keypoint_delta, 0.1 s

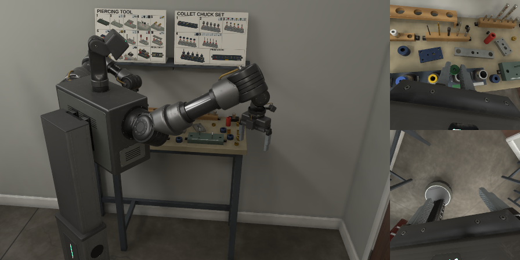R 249 716 1269, 0 100 0, 73 0 -68, 110. L -286 874 1884, 23 74 63, 94 0 -34, 22. Base. Camera 1032, 1 46 89, 100 -1 0

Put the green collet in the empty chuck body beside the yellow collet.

R499499500501501499501501499 L521503487478502507520501491 B500500500
